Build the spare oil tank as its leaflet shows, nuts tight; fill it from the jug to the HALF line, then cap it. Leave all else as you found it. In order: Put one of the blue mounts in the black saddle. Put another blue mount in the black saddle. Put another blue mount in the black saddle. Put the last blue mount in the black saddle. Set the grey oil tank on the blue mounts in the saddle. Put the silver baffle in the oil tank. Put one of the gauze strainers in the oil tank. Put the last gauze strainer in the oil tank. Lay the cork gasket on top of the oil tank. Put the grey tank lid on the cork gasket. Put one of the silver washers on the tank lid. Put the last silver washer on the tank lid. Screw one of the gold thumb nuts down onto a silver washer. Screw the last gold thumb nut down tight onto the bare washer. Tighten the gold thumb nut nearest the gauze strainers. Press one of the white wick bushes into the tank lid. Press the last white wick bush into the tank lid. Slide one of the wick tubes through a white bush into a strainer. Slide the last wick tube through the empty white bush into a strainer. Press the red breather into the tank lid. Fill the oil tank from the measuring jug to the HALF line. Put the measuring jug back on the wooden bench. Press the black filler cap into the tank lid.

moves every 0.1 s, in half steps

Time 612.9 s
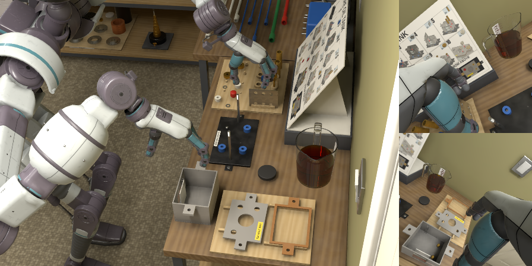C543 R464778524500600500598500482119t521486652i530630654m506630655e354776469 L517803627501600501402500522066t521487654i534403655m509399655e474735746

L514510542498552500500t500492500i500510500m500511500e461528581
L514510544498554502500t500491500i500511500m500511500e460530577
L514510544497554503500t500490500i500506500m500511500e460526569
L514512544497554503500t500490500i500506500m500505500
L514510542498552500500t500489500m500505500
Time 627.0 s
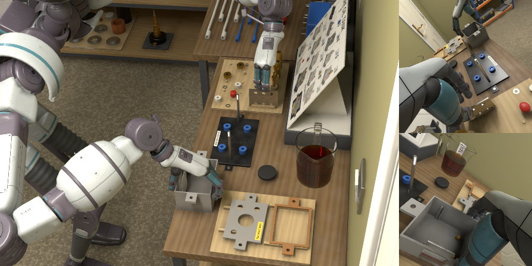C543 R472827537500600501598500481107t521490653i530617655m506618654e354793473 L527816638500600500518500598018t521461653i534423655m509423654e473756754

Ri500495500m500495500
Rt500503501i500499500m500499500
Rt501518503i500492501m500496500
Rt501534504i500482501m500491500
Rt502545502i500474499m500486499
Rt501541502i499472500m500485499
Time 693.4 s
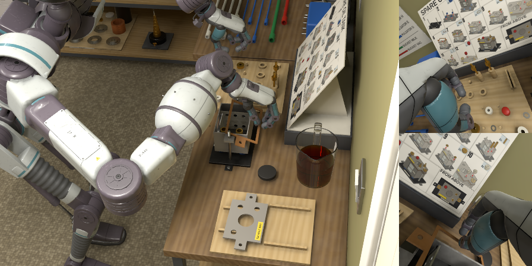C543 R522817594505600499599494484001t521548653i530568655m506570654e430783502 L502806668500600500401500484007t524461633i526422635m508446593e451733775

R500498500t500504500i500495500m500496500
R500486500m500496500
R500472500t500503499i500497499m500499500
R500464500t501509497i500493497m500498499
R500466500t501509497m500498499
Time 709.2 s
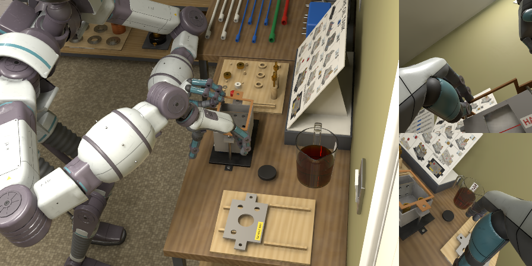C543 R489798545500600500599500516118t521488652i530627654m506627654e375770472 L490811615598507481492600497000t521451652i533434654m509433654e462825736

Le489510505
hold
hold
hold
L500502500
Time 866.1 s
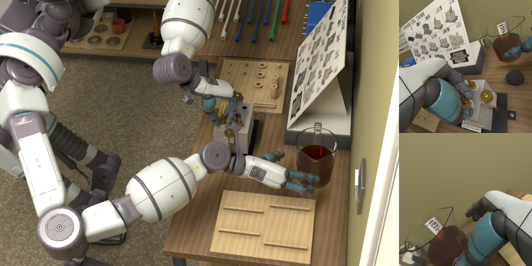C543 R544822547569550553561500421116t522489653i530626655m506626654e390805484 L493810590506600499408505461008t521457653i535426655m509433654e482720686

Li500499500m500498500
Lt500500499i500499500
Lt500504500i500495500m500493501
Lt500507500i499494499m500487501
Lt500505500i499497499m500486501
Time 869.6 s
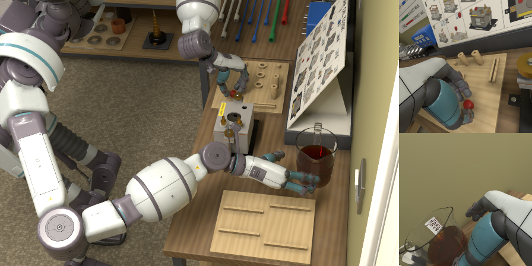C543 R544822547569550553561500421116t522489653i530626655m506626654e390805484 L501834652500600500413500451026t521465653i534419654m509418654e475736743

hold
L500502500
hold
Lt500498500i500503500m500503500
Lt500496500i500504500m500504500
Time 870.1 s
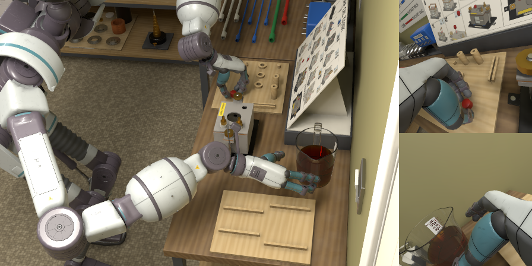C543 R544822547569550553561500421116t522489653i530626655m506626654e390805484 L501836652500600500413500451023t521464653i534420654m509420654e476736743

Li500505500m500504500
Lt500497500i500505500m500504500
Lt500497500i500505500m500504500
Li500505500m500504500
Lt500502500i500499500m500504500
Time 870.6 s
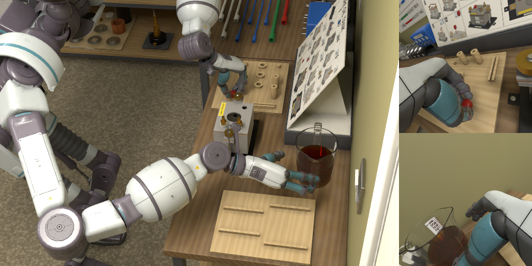C543 R544822547569550553561500421116t522489653i530626655m506626654e390805484 L501835652500600500413500451014t521461653i534426655m509426654e475736743

Lm500505500
Lt501499500i500502500m501500500
Lt501491498i499506499m500501499
Lt501488497i499507498m500501498
Lt500491498i499505498
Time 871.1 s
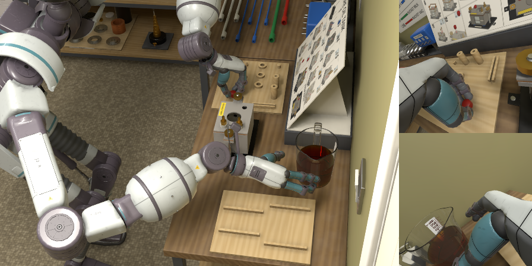C543 R544822547569550553561500421116t522489653i530626655m506626654e390805484 L501835652500600500413500451013t521460653i534427655m509427654e475736743

L500486500t501491498i499506498m500503499
L500460500t502489497m500504498
L500452500
L498468500i499507498m499505498
L500490500t502488497
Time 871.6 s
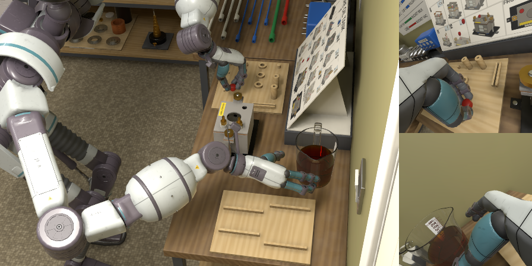C543 R544822547569550553561500421116t522489653i530626655m506626654e390805484 L501828652501600500413500451012t521459653i534427655m509428654e474733744

L502498500i498508497
hold
hold
Lt502487496i499509497
L500474498e494480499
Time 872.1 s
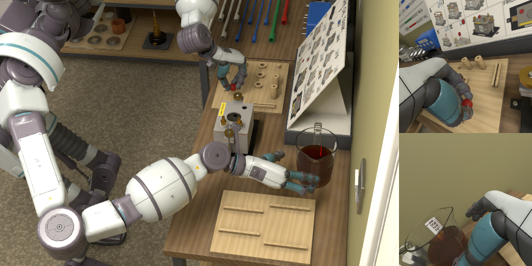C543 R544822547569550553561500421116t522489653i530626655m506626654e390805484 L501828652500600500413500451011t521459653i534427655m508429653e474732744

L502430498e483458506
L504400481t502486496m500505498e483442496
L506398455502500500500i498510497e497446468
L510422426e514452433
L517448402504502499500e526462406
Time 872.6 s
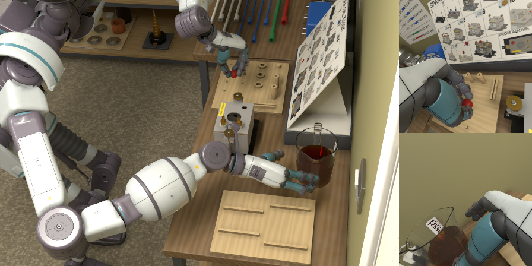C543 R544822547569550553561500421116t522489653i530626655m506626654e390805484 L503806641501600500413501451011t521459653i535427655m509429653e472720739

L522468388503502497500e530470389
L521476386503500497500e531484382
L520480389503500495500e525488386
L516490392e520494389
L513508413501500496500
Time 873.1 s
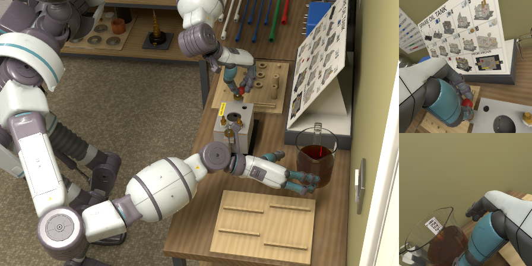C543 R544822547569550553561500421116t522489653i530626655m506626654e390805484 L508801613503600504413505451011t521459653i535427655m509429653e479716709

L509532449
L506540482
L504532499
L501516504
hold
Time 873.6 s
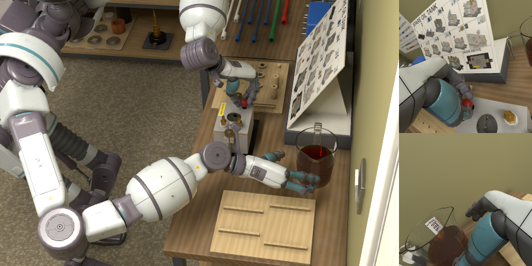C543 R544822547569550553561500421116t522489653i530626655m506626654e390805484 L510808609504600504413506451011t521459653i535427655m509429653e482720701

L498502500
hold
hold
hold
L500502502496502499500
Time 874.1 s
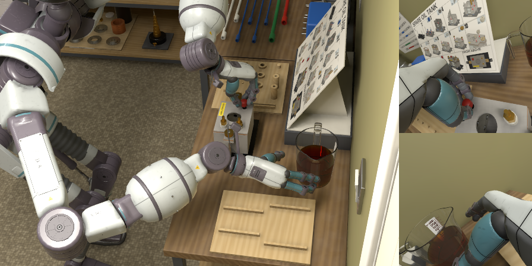C543 R544822547569550553561500421116t522489653i530626655m506626654e390805484 L509808609504600504413506451011t521459653i535427655m509429653e482720702

L501504504491502498500
L501504506489500498500
L501502504
L502504502
L502508500498500500500e500500500
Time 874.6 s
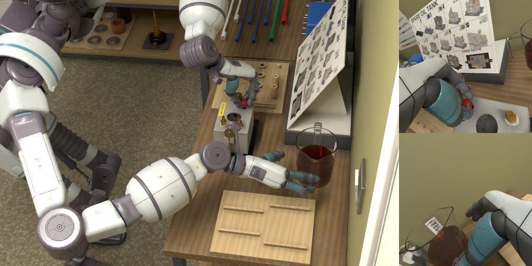C543 R544822547569550553561500421116t522489653i530626655m506626654e390805484 L510810610505600498413504452011t521459653i535427655m509429653e482722706

L500512500
L500512500
hold
L500504500
Lt502485496m500504499
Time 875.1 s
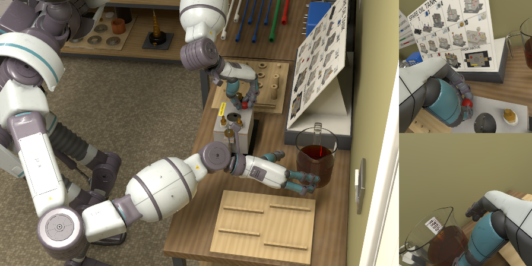C543 R544822547569550553561500421116t522489653i530626655m506626654e390805484 L510812610505600497413503451011t521459653i535427655m509429653e482722706

Li497511496
Lt502489497i498508497m500503499
Lt501496499i499503499m500501499
Lt500501500i501500500m500500499
Li500499500m500499500
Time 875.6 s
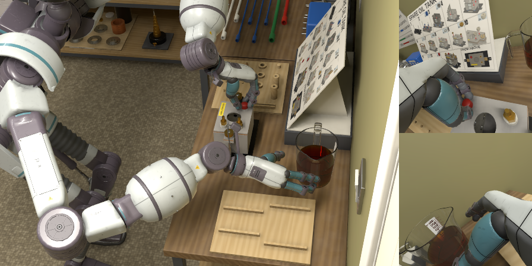C543 R544822547569550553561500421116t522489653i530626655m506626654e390805484 L510812610505600497413503451013t521460653i535426655m509428654e482722706

Lt500501500m500499500
Li500499500m500499500
Lt500503500i500497500m500497500
Lt500505500i500495500m500495500
Lt500503500
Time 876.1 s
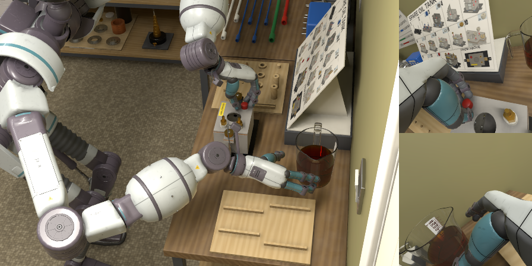C543 R544822547569550553561500421116t522489653i530626655m506626654e390805484 L510812610505600497413503451021t521464653i535422655m509423654e482722706

Lt501501500i499496500m500496501
L500496500i499499499
L500484500
L502470502
L516472507503500503500
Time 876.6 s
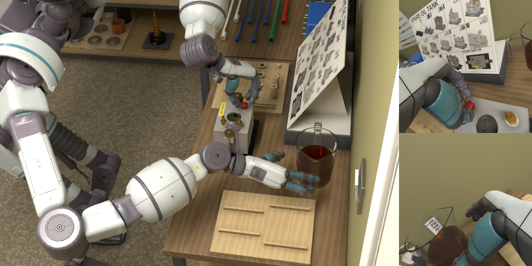C543 R544822547569550553561500421116t522489653i530626655m506626654e390805484 L510808610505600498413503451024t521464653i534420654m509420655e482721706

L530482514504500507500
L534496515504500507500e497496515
L530504514501500506500
L516510507501500504500
L505514503
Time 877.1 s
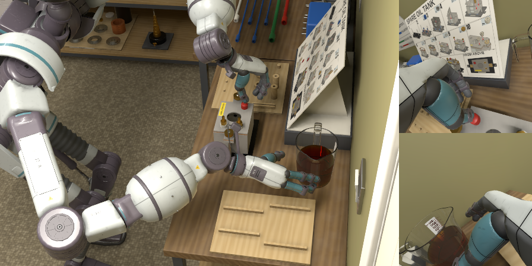C543 R544822547569550553561500421116t522489653i530626655m506626654e390805484 L516807613499600500413499451024t521464653i534420654m509420655e481721709

L498516500
L500522500
L500522500
hold
Lt500503502
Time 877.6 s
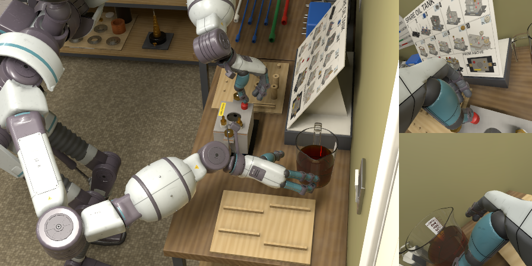C543 R544822547569550553561500421116t522489653i530626655m506626654e390805484 L516808613499600499413499451022t521462652i534420654m509420655e482722709

L502518502
L502506502
L500494502t501504501
L500488500
L500484498
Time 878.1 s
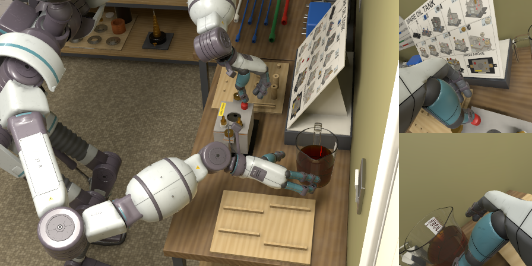C543 R544822547569550553561500421116t522489653i530626655m506626654e390805484 L516807613499600499413499451025t522466654i534420654m509420655e482722709

L498488498t500499500e495484495
L498494500e495486497
L500498500e498494500
Le500500500
hold
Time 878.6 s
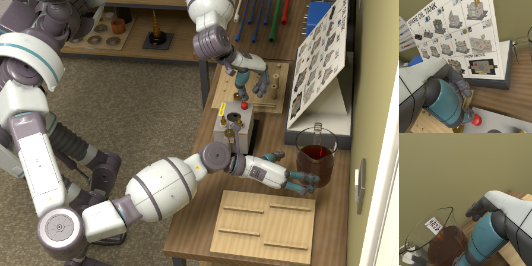C543 R544822547569550553561500421116t522489653i530626655m506626654e390805484 L516805613500600500413500451024t522465654i534420654m509420655e481720709

hold
R513512513t500499499i500502499m500502500 L498496517500520500500i500499501m500499500
R528524524t500497499i500504499m500504500 L498494535500542500500t500504500i500495501m500495500
R537532535 L499494549500552500500t500507499i500492500m500492500
R538528532498500500500 L499496551498552500500t500510499i500490500m500490500e474506602
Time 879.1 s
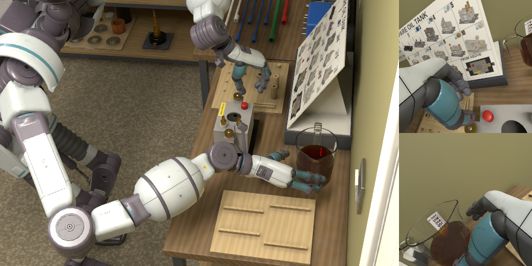C543 R549826551569550553561500421119t521487652i530629654m506630654e395809487 L516804618500600501404500473032t522468654i534415655m509416655e479720721

R537528528 L498494546498552500500t500511500i500490500m500489500e470508601
R534526525 L498494544498552500500t500511500i500490500m500489500e466512602
R534528525 L496496544500552500500t500510500i500491500m500491500
R534524525 L498494546498552500500t500506500
R523518521 L499494548498552500500
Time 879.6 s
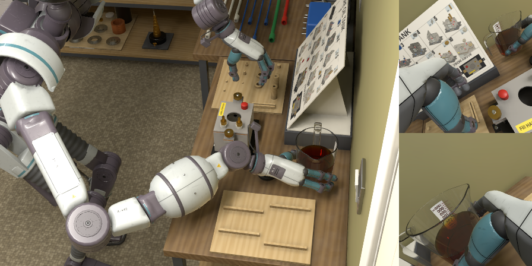C543 R558833558568550553561500421119t521486652i530631653m506630654e403814495 L515803631500600501403500523063t521484653i534400655m509400655e470724745

R511508512 L499494548498552500500e455524590
R503502503 L496496546498552502500e455520580
L496494544498550502500
Ri500499500 L498494546498550500500
L500494545498552500500
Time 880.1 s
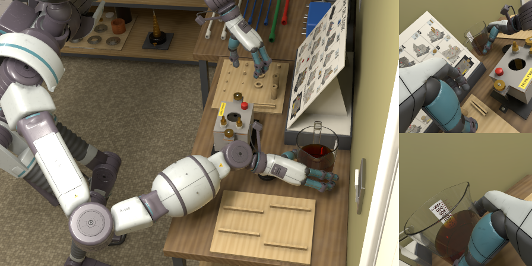C543 R559834559569550553561500421119t521486652i530630653m506630654e405815496 L514802642501600501422500563064t521484653i534400655m509400655e460730765

Ri500499500 L498494546498552502500
L498494546498552502500e467524544
L498496546498552502500e470522540
L498496544498552502500
L498496544498552502500
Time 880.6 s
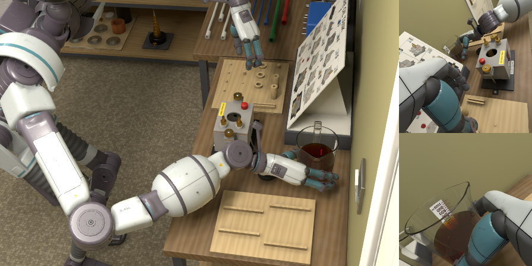C543 R559834559569550553561500421119t521486652i530629653m506630654e405815496 L513800652501600500455500589064t521484653i534400655m509400655e452737776

Ri500501500 L499496541500548502500
L500496529500532502500
L499498515500516502500
hold
L500500500
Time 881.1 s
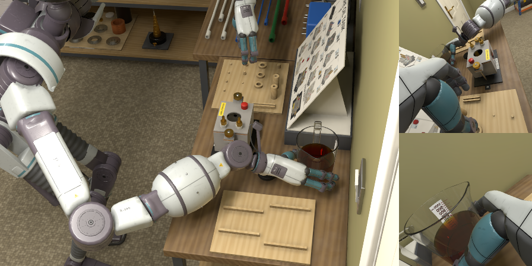C543 R559834559569550553561500421119t521486652i530631653m506630654e405815496 L513799658501600500478500597064t521484653i534400655m509400655e450742779

Ri500499500
hold
Rt500501499i500499500
Rt500506502i500493502m500497500
Ri500490501m500495500
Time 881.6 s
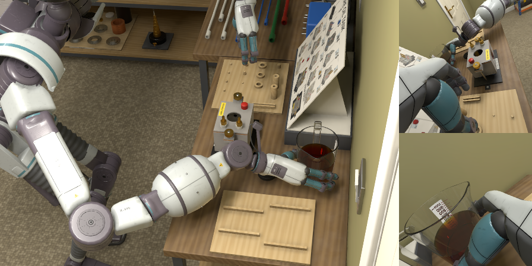C543 R559834559569550553561500421118t521488652i530626654m506628654e405815496 L513799658500600500478500597064t521484653i534400655m509400655e451741779

Rt500503501i500492501m500494500
Ri500501500m500494500
R502500500m500494500
Rm500494500
Rm500494500
